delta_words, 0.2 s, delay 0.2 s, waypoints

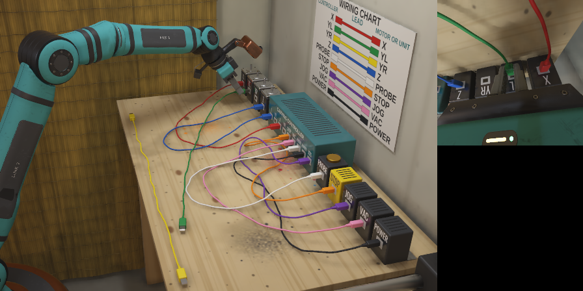R 72 698 1692, 54 83 15, -27 1 96, 16. Camera 1587, 0 48 88, 100 0 0

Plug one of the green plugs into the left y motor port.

R right 16 away 4 tipaway 0 close 16
